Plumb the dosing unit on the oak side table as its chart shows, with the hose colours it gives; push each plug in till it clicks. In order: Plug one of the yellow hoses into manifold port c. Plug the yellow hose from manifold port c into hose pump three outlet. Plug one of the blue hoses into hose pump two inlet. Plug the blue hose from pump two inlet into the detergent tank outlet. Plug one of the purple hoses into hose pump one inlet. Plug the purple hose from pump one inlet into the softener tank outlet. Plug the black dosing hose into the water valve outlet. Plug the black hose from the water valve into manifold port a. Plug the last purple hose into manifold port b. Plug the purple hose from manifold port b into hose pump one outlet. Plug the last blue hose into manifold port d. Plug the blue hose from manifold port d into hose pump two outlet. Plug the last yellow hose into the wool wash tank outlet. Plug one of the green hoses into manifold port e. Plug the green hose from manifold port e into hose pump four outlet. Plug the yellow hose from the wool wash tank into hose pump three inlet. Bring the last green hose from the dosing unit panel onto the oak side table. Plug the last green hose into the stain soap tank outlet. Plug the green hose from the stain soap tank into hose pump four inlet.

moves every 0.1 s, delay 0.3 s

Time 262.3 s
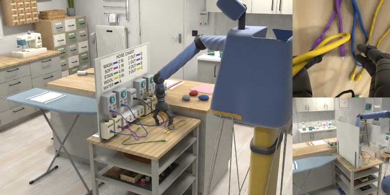C518 R526766915510599490592487462075t500451676i515548678m485548678e603612936

R505498497497493507500
R502499498498496504500
hold
hold
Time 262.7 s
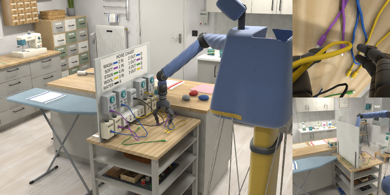C518 R528764915502599488596495473076t500450677i515548678m485548678e611611939

hold
Rt500501499
hold
hold
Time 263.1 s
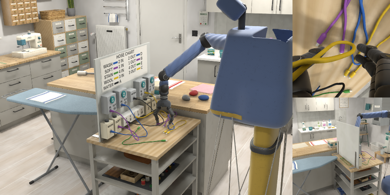C518 R528764914499599486597498476076t500450677i515548678m485548678e613611940

R501498499
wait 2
R500502499500499500500t500506494i500496496m500496496
R500505499500497500500t500510489i500488484m500488484
R500507499500496500500t500513484i500487483m500487483
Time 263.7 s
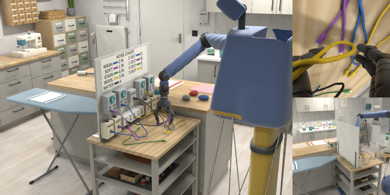C518 R528764915499599486597498476075t500451676i515548678m485548678e614611940

R500506499500496500500t500511488i500489487m500489487
R500506499501496500500t500507493i500490495m500490495
R501506499501497500500t500504497i500490498m500490498e499511499
R501506499500497500500t500502499i500494499m500494499e501513499
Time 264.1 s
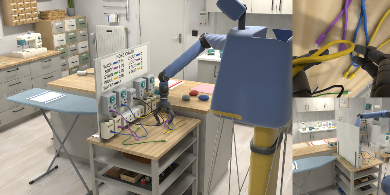C518 R528767915499599486598498481050t500463663i515535663m485535663e612612939

R501505500500496500500t500504500i500495500m500495500e502513499
R499503500500496501500t500505500e497508498
R500505499500496500500t500503500i500500499m500500499
R499503499500496500500t500505498i500498498m500498498
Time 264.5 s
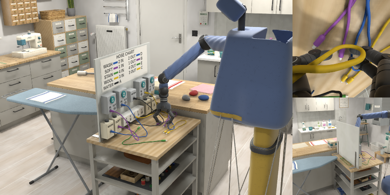C518 R528770915500599486599498486035t500469658i515526660m485526660e612616939

R500504499500497500500t500502500i500499500m500499500
R501503500501497501500t500502499i500497499m500497499
R501502500501496501500t500506498i500493498m500493498
R500501499500496500500t500500501i500501501m500501501
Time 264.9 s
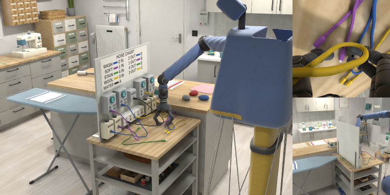C518 R528772915501599486600498491029t500473658i515524659m485524659e610617938

R500501499500496500500
R500501499500496500500i500504502m500504502
R500500499500497500500
R500500499
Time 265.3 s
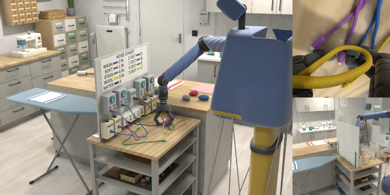C518 R528774915501599486600498497021t500477657i515521659m485521659e609618938

hold
hold
hold
hold
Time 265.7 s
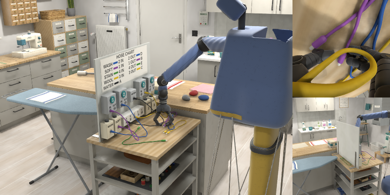C518 R528774916502599486600498501026t500475659i515523660m485523660e608618937

R500500499t500507500i500496501m500495500
R500501498
R501501498i500496501m500495500
Rt500503500i500496501m500495500
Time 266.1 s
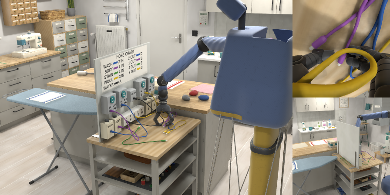C518 R528774916502599486600498501026t500475659i515523660m485523660e608618937

R500501498t500503500i500496501m500495500
Ri500496501m500495500
Rt500503500i500496501m500495500
Rt500499500i500496501m500495500
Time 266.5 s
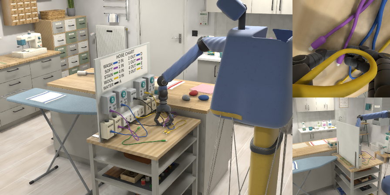C518 R528774916502599486600498501013t500482659i515518659m485517660e608618937

Ri500496501m500500499
Ri500496501
Ri500496501
Ri500496501
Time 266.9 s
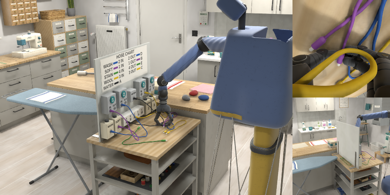C518 R528774916502599486600498501009t500483659i515515659m485513661e608618937

Ri500496501
Ri500496501
Ri500496501
Ri500496501
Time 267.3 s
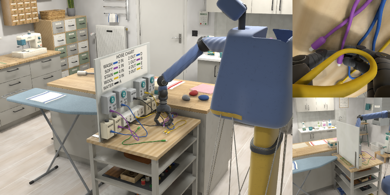C518 R528774916502599486600498501009t500482659i515513659m485514660e608618937

Rt500506497i500497499m500497499
Rt500511495i500494497m500493497
Rt500514492i500490495m500490495
hold
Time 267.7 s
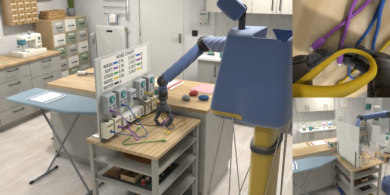C518 R528774916502599487600498501009t500482659i515511660m485514659e608618937

Rt500511494i500491496
Ri500491496
Rt500512493m500489495
Ri500490495
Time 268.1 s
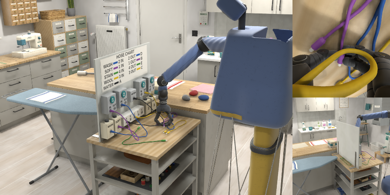C518 R528775916502599486600498501004t500485658i515511659m485514659e608618937

hold
hold
R500494496500501501500t500511494i500491496m500490496
R502486492499504502500t500510495i500492497
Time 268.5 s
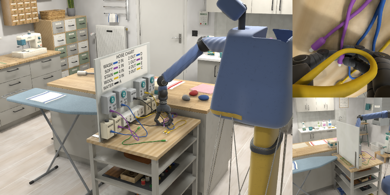C518 R528775916502599486600498501004t500486658i515510659m485514659e608618937

R505480485498509502500t500509495i500494497m500491496
R510477479497513501500t500507496i500495498m500493497
R520474476498516501500
R529472477499518500500t500508496i500494497m500492497
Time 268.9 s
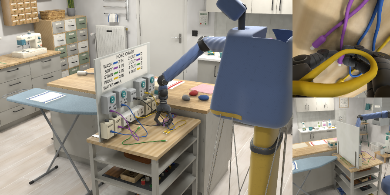C518 R528771914500599485600499496004t500485658i515510659m485514660e613616939

R533468481498518500500t500509495i500493496m500491496e546488511
R532464487497517501500e550485510
R526458499495514502500e554485508
R520453510493511503500e556484506
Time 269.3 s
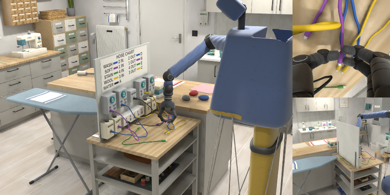C518 R537760904495599484596501472004t500485658i515510660m485514660e630612944

R515451518492510504500e555484503
R513452521492508504500
R511451523491507505500
R512454522491508505500
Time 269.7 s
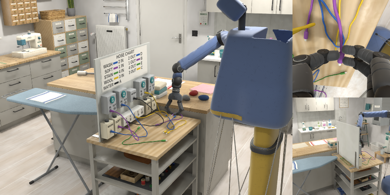C518 R548743905486597479588502453004t500485658i515510660m485514660e654606947

R512452522492508505500
R511452522492507505500
R510452521493507504500e538491494
R508451520493507504500
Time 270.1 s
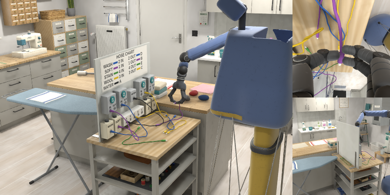C518 R553722915476592469582502442004t500485658i515510660m485514660e677601945

R505450517495507503500
R503449516496508502500
R501448513497507501500
R499448511498506501500
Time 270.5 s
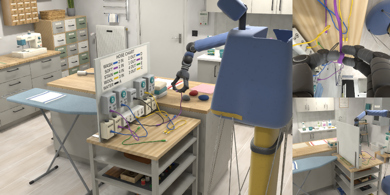C518 R557701924466587464575501434004t500485658i515510660m485514660e692598942

R497448511500507500500
R495447510500507499500
R495446509500506499500e499487500
R495447509500506500500
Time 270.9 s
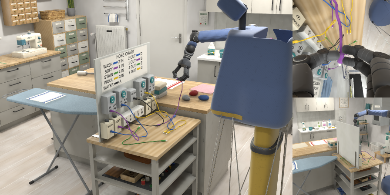C518 R557682929461585464568500427004t500485658i515510660m485514660e698597940

R495444510500507500500
R496446509500507499500
R496449509500506499500
R495451508501506500500
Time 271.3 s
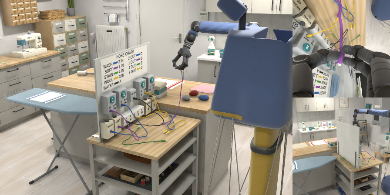C518 R555657935457585469559500419004t500485659i515510660m485514660e699591940

R496461506501505500500
R498471504500503499500
R499484501
R499494499500501500500
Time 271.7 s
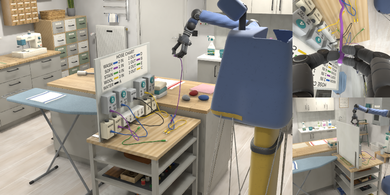C518 R553638939454585473552500414004t500485659i515510660m485514660e697588940

hold
R501498498
hold
hold
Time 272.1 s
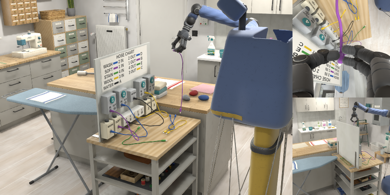C518 R553631941454585474549500413004t500485659i515510660m485514660e695586940

hold
R499498497
hold
hold
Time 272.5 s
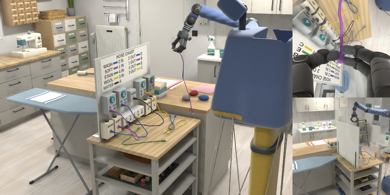C518 R553631941454585474549500413004t500485659i515510660m485514660e695586940

hold
hold
hold
hold
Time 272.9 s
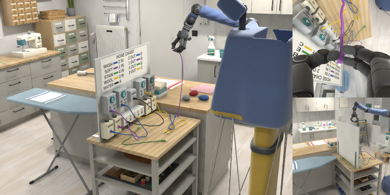C518 R552631940454585474549500413004t500485659i515510660m485514660e695586940

hold
hold
hold
hold
